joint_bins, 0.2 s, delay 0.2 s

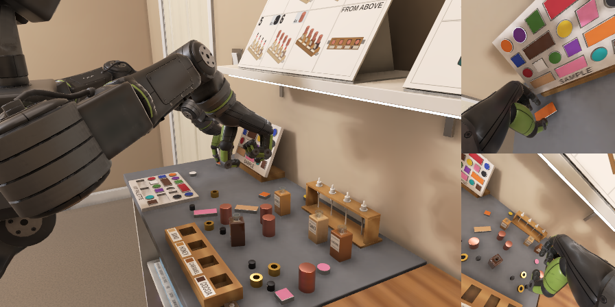R joints 144 78 -124 127 -97 74 -131, 411 -309 212, 0 1 -100, 100 2 0, 18, tips 17 24 106, 17 70 108, 6 43 74, -10 40 66, -21 39 60. L joints 103 42 -120 92 60 -56 80, 594 251 36, 0 0 -100, -96 -27 0, 18, tips 15 -23 124, 15 -70 125, 6 -44 74, -10 -40 66, -22 -39 60. Torso joints 314. Base. Camera 126 -876 448, 38 87 -31, 91 -42 -4

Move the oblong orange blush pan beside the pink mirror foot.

128 128 128 128 128 128 128 47 128 128 128 128 128 128 128 128 128 128 128 128 128 128 128 127 128 128 128 128 128 128 48 128 128 128 128 128 128 128 128 128 128 128 128 128 128 128 128 128 128 128
